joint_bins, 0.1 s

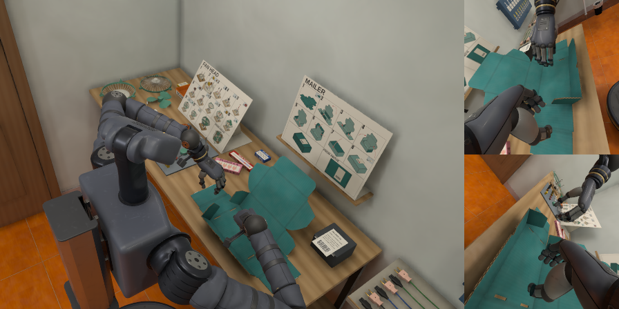R joints 56 43 -73 125 51 -57 -11, 440 -38 87, 36 -2 -93, 11 99 2, 51, tips 18 13 125, 21 79 126, 4 79 125, -13 80 122, -28 82 109. L joints 93 68 -105 127 82 -44 2, 423 183 121, -2 3 -100, -54 84 4, 36, tips 15 -22 124, 21 -76 125, 4 -70 125, -13 -71 122, -28 -73 109. Torso joints 676. Base. Camera -190 -647 1211, 49 57 -66, 81 -58 9

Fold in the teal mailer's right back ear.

134 132 130 125 146 123 128 133 128 128 128 128 128 128 128 128 128 128 128 128 128 128 128 127 112 130 123 123 128 140 76 129 119 126 128 128 128 128 131 127 128 128 128 128 128 128 128 128 128 128
